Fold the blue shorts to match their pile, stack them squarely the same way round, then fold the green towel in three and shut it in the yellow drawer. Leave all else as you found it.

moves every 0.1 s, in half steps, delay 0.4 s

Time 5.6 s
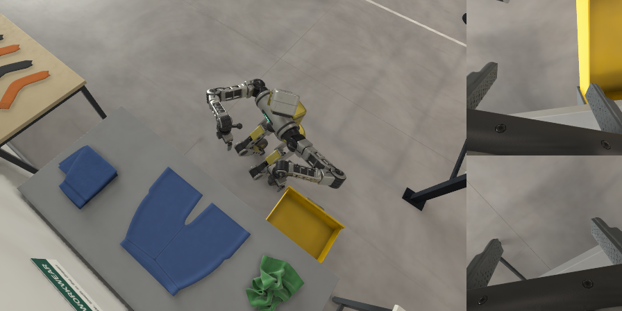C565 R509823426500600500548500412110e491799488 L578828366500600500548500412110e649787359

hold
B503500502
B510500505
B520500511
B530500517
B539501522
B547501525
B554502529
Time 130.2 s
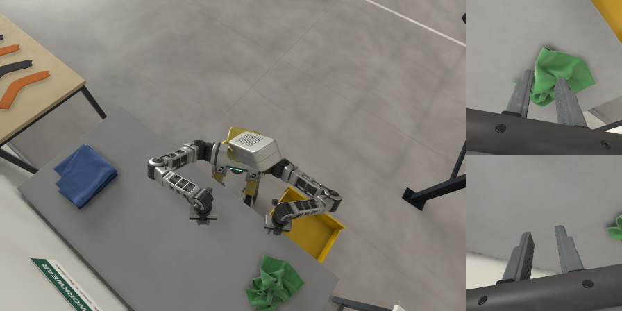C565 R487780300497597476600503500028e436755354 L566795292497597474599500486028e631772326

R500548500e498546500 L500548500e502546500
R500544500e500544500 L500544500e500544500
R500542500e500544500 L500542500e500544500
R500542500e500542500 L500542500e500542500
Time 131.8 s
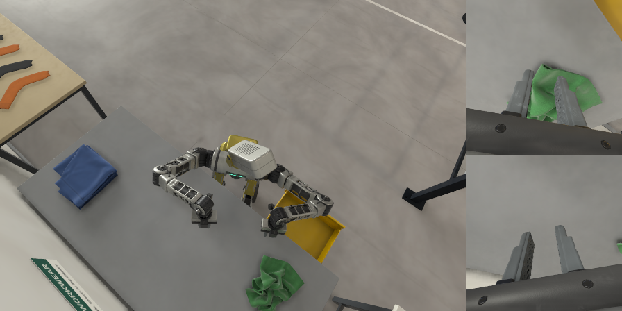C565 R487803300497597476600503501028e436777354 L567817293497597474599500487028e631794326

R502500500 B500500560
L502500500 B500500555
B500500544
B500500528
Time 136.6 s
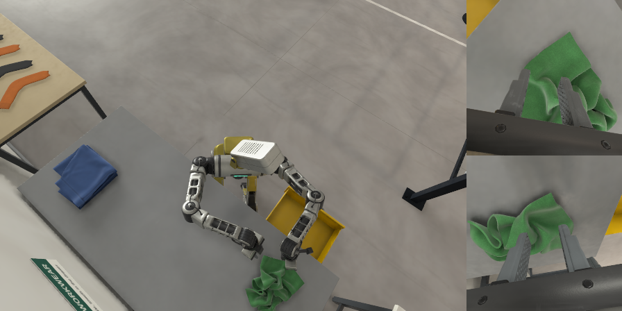C565 R555822272538590477555498584036e473794316 L596825259532591472474480406036e620791331

R517516494498490498500 L506508485503528488500
R515514494498490498500 L506508485503528488500
R515512494498488496500 L508508487505528489500
R515514496498488496500 L508508487505528491500
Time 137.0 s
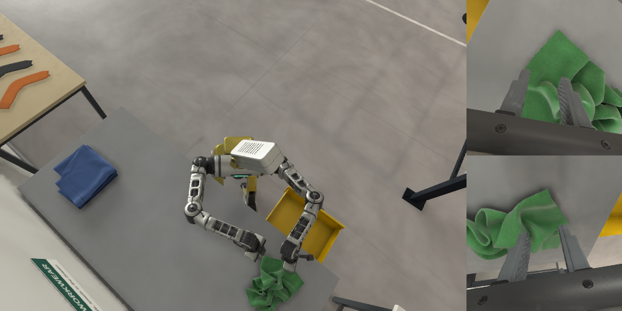C565 R558824271541589478548499587036e475796315 L597827256533589469455486412036e620792331

R515514496496490498500 L508510487505526491500
R517518494496490498500 L508512485505524491500
R521526490498490498500 L510516483503522490500
R528540487 L517534478501514494500
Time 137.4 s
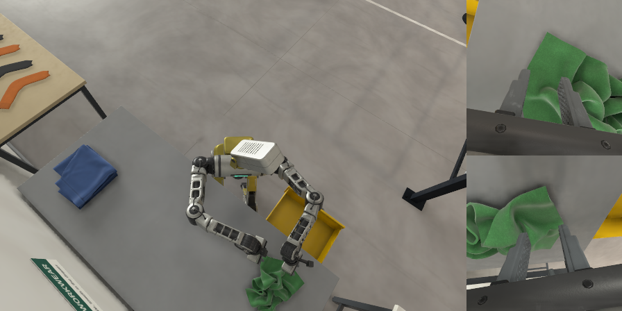C565 R562828269545587481540499592036e477800314 L599829252533588465434495425036e620793331

R536554488e533522496 L523552472
R534558488e529522497 L523560472
R525554491e523524497 L521554478
R517542494e514520498 L516544486
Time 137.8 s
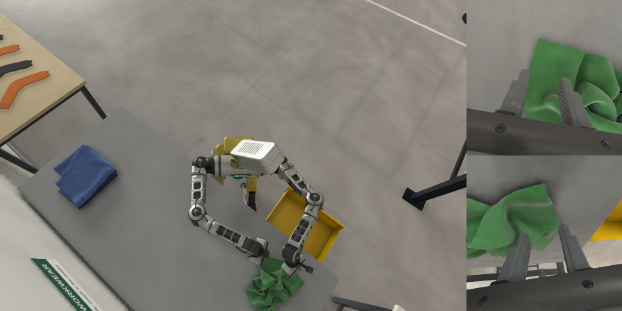C565 R567835267547587483535500594036e480804313 L602835248533586462425500434036e621796330

R513532495 L511534491
R506516499 L505518494
L502506498
R500500500
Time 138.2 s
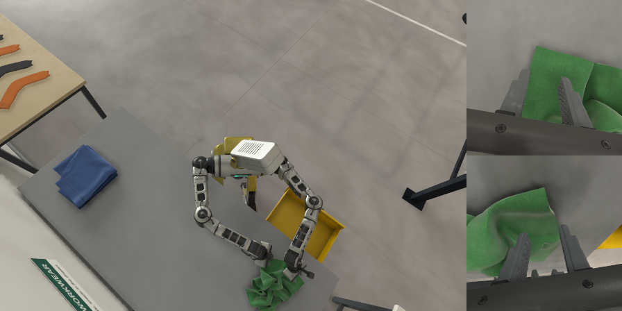C565 R572845265547587483535500594036e486808312 L606845244533586462425500434036e622801328

hold
L500502498
R502508496 L505510491
R507514491 L510522483
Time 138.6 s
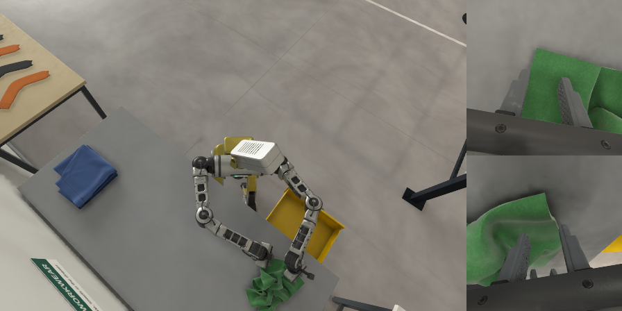C565 R573847265547587482535500594036e486810312 L606847243533586462425500434036e622803328

R507516491 L512528479502500500500
R505510493 L510526479
R503510492 L508526479
R503512492 L512524481
R503510494 L510526487
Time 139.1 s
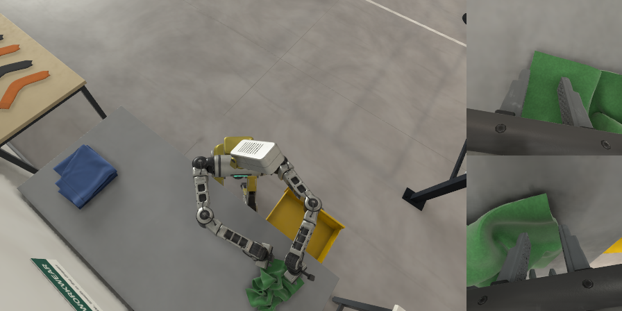C565 R574849264547587483535500594036e488811312 L608851240533587463425500434036e620805326

L505524494
R502504496 L502522500
R504506496 L502520500
R504506496
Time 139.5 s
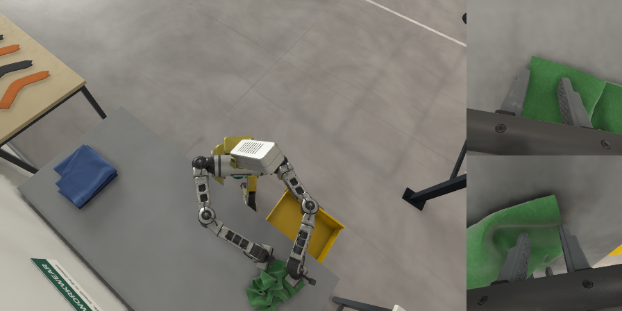C565 R575851263547587482535500594036e490812312 L610853237533586462425500434036e618807324

R504506498 L502518502
R504506498
R504506498
hold
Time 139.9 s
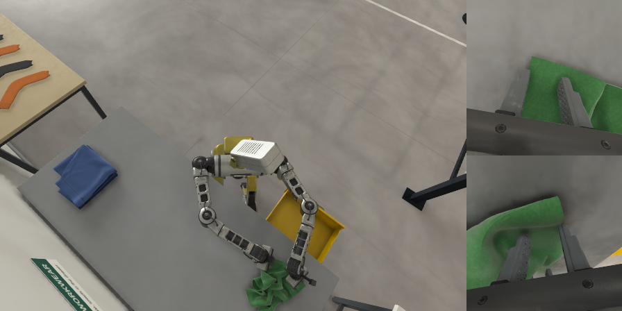C565 R575852262547587482535500594036e491813312 L610853236533586462425500434036e618807324

hold
R500504498
R502506496
R502508496
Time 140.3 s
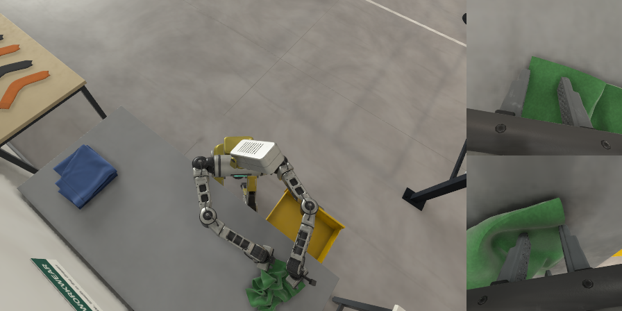C565 R576853262547587482535500594036e491813312 L610853237533586462425500434036e618807324

hold
R502508498
hold
R502508498
hold
R502510498
hold
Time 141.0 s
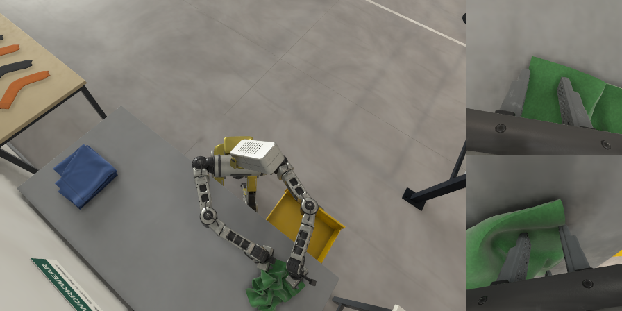C565 R576853262547586482535500594036e491814312 L610853237533586462425499434036e618807324

hold
R502510498502500500490 L502518500504500500490
R502508498502500500490 L502518500504500500490
R500510498500500500490 L502518502504500500490
R500510500500500502490 L502518502504500500490
R500508500502500502492 L502518502504500500491
R500510498502500502492 L502518502502500500491
R500510498502500500495 L502518502502500500495
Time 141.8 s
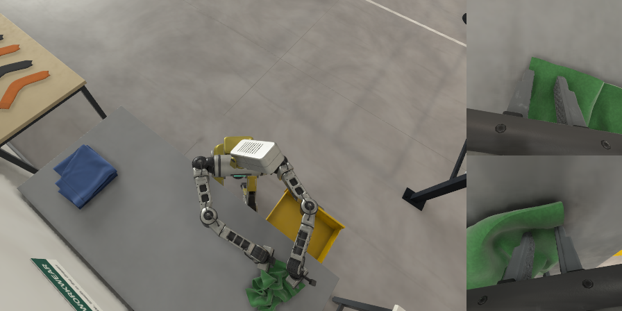C565 R576853262547586482535500594017e491814312 L610853236533586462425500434019e618807324

L502518502504500500495
hold
hold
hold
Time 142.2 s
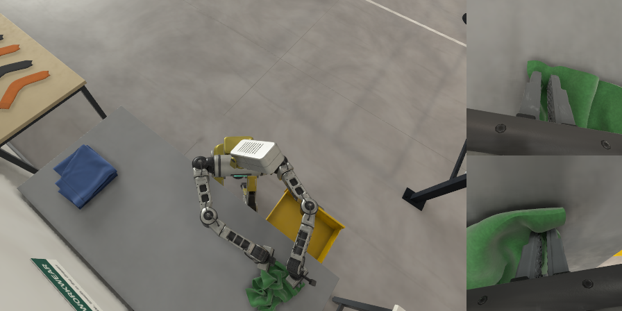C565 R576853262547586482535500594004e492814312 L610853237533586461425499434007e618807325

R500510500500500502490
hold
hold
hold
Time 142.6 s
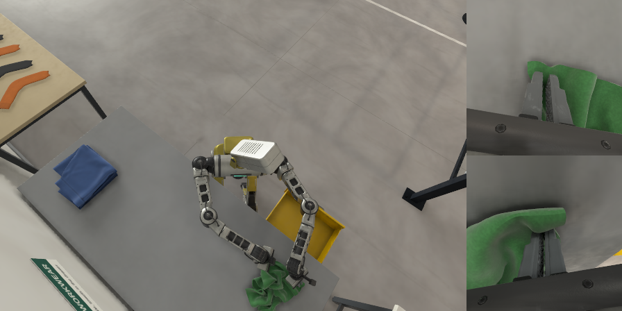C565 R576853262548586482535500594004e492814312 L610853237533586461425499434007e618807325

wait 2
R500506500 L502516502
R498496500 L500506502502498500500
R496482500502502502500 L498492504502496500500
R494464501502504500500 L495472506502496500500
R492448503 L493452505500494498500
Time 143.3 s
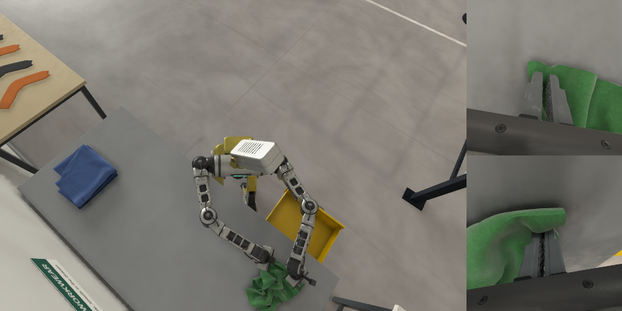C565 R576853262547586482535500594004e491814312 L610853237533586461425500434007e618807325

R488440503500504500500 L489440507498492498500
R486436502500506502500 L487436509498492498490
R485434504500506502500 L487434511498492498500
R483436504500504502500e495460509 L487434511496492498500
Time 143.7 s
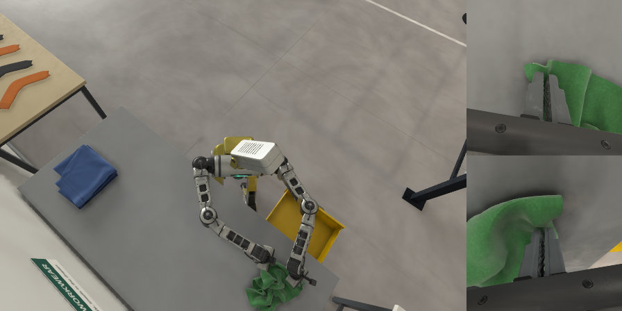C565 R575846262547587482537500593004e491810313 L609847237535586463427500432005e617805324

R481436504496502504500e497456510 L486434513494490501500
R479436506491498507500 L484436514491488507500
R479438506491496509500 L484438516491486509500e493466511
R477438505491496511500 L484438516491486511500
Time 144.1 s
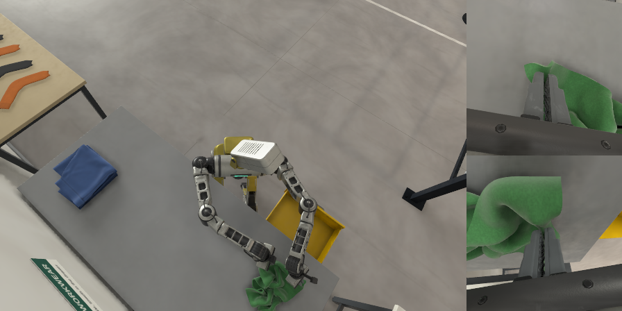C565 R572832263545587480540500591004e490802314 L606833239538585464431500427004e613798325

R477438507489496511500 L482436518491486511500
R475438507487494511500 L482438520491486511500
R473438507489494511500 L481440522491488511500
R473440507489496511500 L481440522491488511500
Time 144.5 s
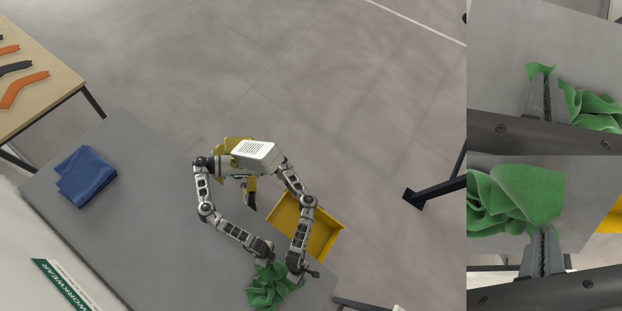C565 R567818264540588475538509592004e490794317 L602819243537585461439491421004e612791327

R473440509489496511500 L481440522491486509500
R471440509489496509500 L479440522491486509500
R473440509489496509500e497464522 L479440522491486511500
R473440507489496511500e503464527 L479438522489486511500
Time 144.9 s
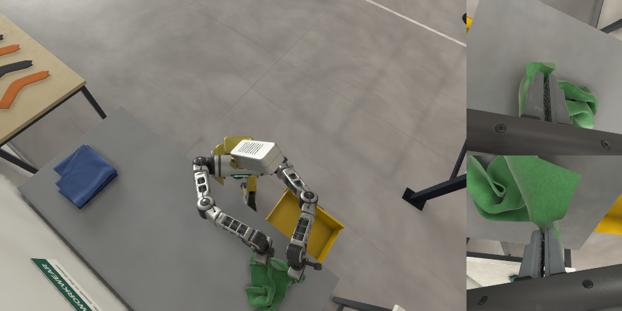C565 R561804266534589469533520592004e489786321 L598805248533585459448480417004e610786330

R471440507487496511500 L478438520487488511500
R471440505485496510500 L474440517486490513500
R471438505481498510500 L472440517483494512500e494472519
R473438505479498512500 L474440517481496512500e501472524
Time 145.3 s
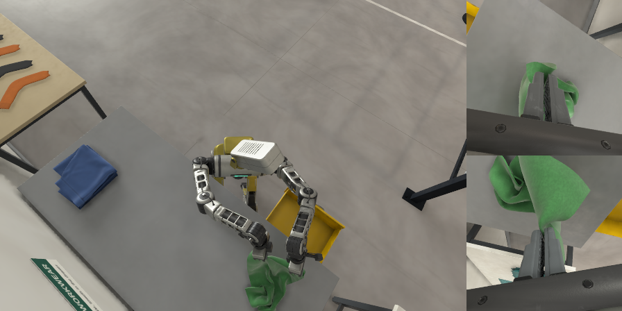C565 R555791267528588462529530591004e489779325 L594792252531584456459470414004e607780332

R471438505477498511500 L476438515480498514500
R470440503479498510500 L472438515480498514500
R468438502479498510500 L470438515478498514500
R470438503479500510500 L472438517478498514500
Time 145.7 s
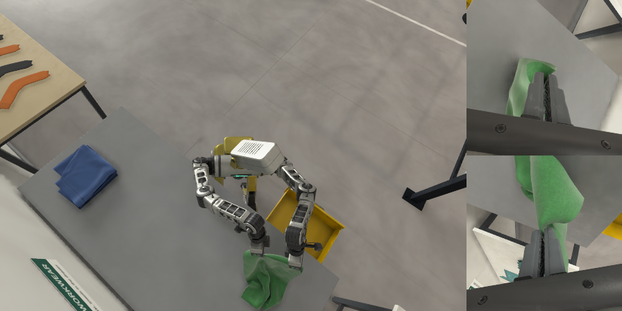C565 R549777269522584451524544587004e489772330 L588778256526581447467456417004e605774336

R471438505477500509500 L474440517478498514500
R470440503477498511500 L472440517478498514500
R468440502479498512500e491476527 L470438519480498514500
R470438503479500510500 L470438519480496514500
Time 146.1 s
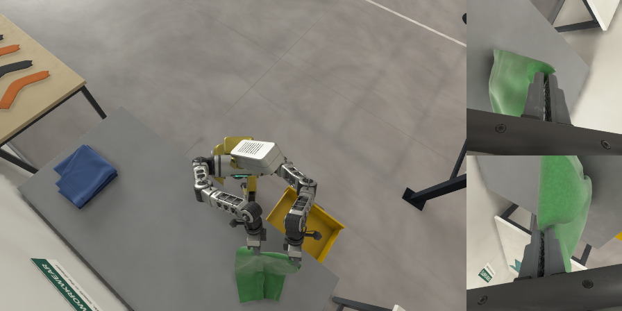C565 R542763269517577438519559579003e487767335 L582765260519574436473441424004e605770340

R469438505479498510500 L470438519478496514500
R467440504479498510500 L470438519478498514500e485478522
R467438504477500509500 L470440519480498514500e481478524
R469438505477500509500 L469440521481498512500e480480520
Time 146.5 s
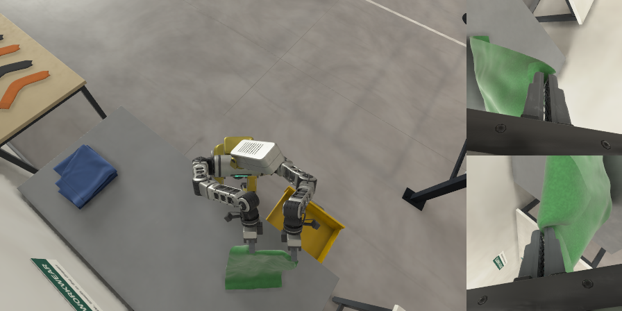C565 R535750270512567426513572568003e485762341 L575751264513565425482427434004e602766344

R468440502479498510500 L470440519479498512500
R468442502479498510500 L470440519478498514500
R469444505481498510500 L472444519482498514500
R475450505483500508500 L474450517485498510500
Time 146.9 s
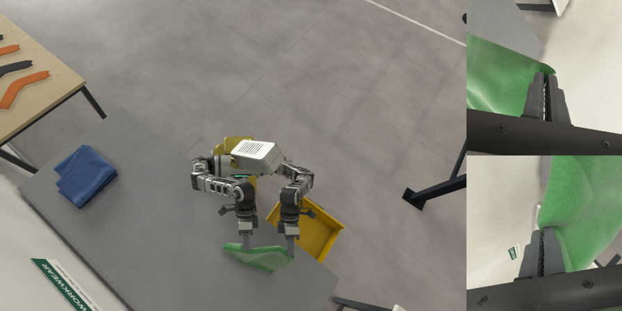C565 R528737271508555417506583555003e483759345 L569738268509554416491417445004e598761349

R479460504485500506500 L480460514485498508500
R484472500487500505500 L485470510489498507500
R492484499 L493484505
R496494500498500502500 L496496502498500500500
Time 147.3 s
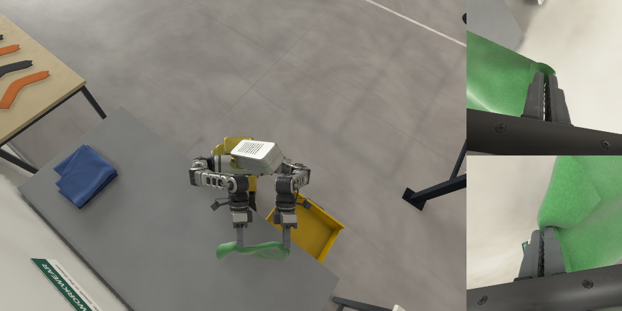C565 R521725272506543410500590543003e481757348 L563726272506543410500410457004e593758352

L502500500
hold
hold
hold
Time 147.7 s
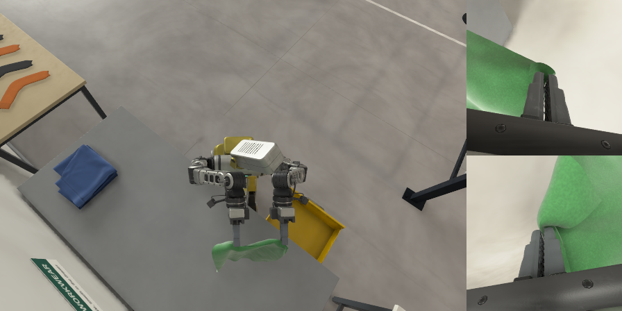C565 R519721272505538408497592538003e480756349 L560722274505539408502408461004e591757354

hold
hold
hold
hold
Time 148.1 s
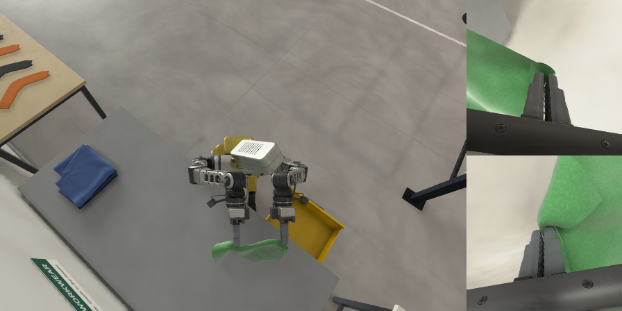C565 R519721272505538408497593538003e480756349 L560722274505539408502408461004e591757353

hold
hold
hold
hold
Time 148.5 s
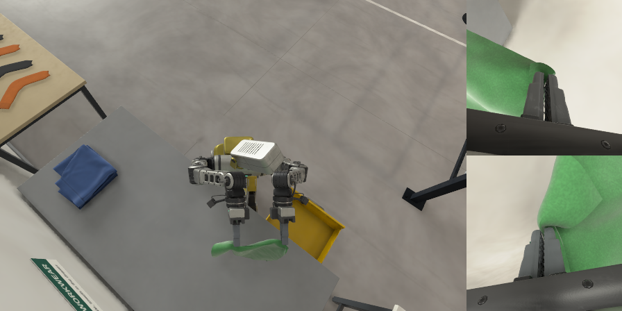C565 R519721272505538408497592538003e480756349 L561722274505539408502408461004e591757353

hold
hold
hold
hold
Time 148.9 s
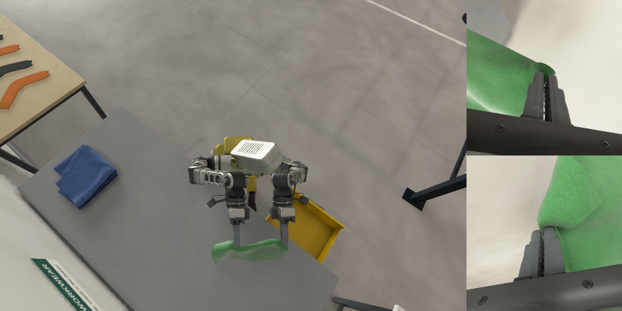C565 R519721272505538408497592538003e480756349 L560722274505539408502408461004e591757353

hold
hold
hold
hold
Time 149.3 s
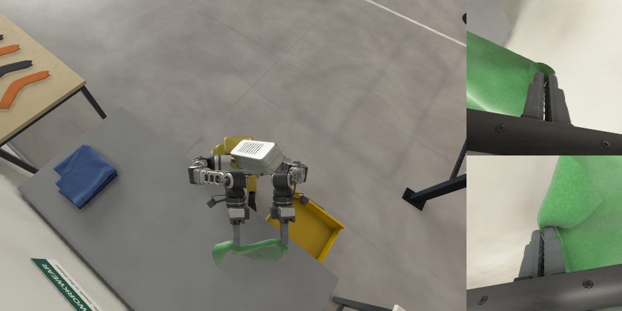C565 R519721272505538408497592538003e480756349 L560722274505539408502408461004e591757353

hold
hold
hold
hold
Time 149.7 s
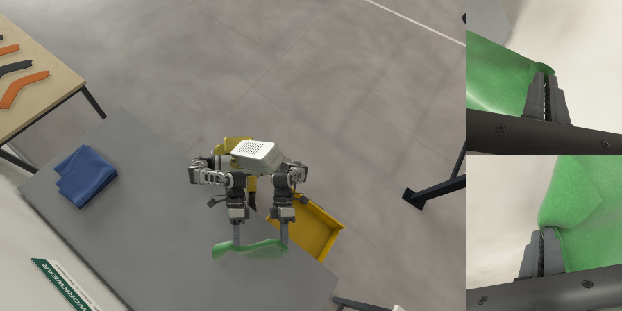C565 R519721272505538408497592538003e480756349 L560722274505539408502408461004e591757353

hold
hold
hold
hold
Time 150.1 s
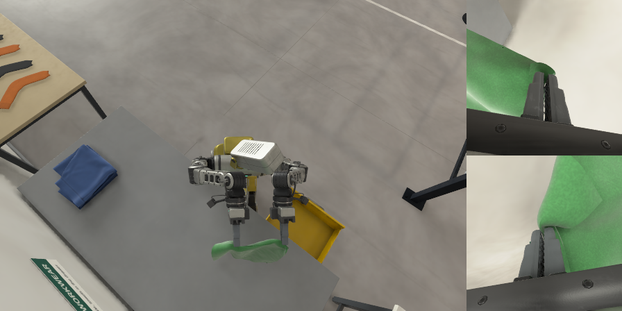C565 R519721272505538408497592538003e480756349 L560722274505539408502408461004e591757353

hold
hold
hold
hold
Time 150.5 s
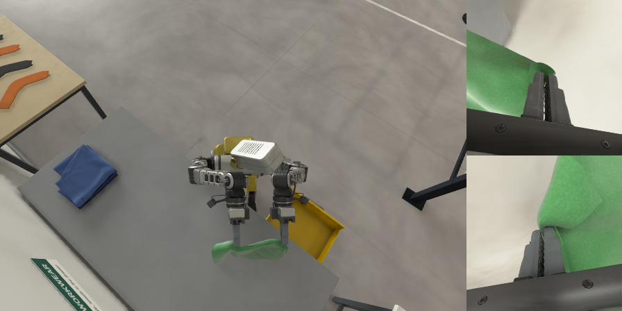C565 R519721272505538408497592538003e480756349 L560722274505539408502408461004e591757353

hold
hold
B500500496
B500500488
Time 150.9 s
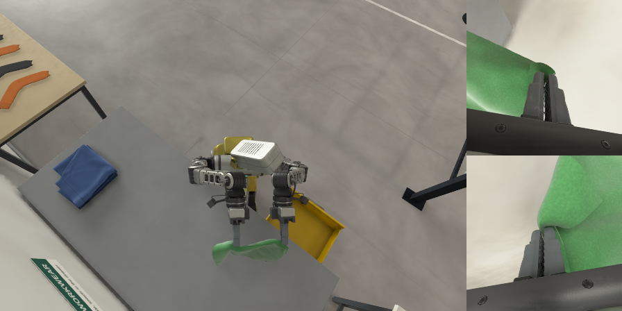C565 R519721272505538408497592538003e480756349 L560722274505539408502408461004e591757353

R500500500 B500500476
R498500500 L498500500 B500500463
B500500452
L496500500 B500500444
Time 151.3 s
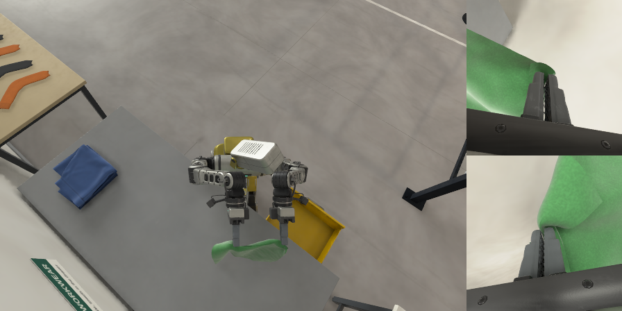C565 R517721272503538408498592538003e479756350 L559722274504539408502408461004e590757353

R498500502 B500500436
L498498500 B500500430
B500500426
B500500425
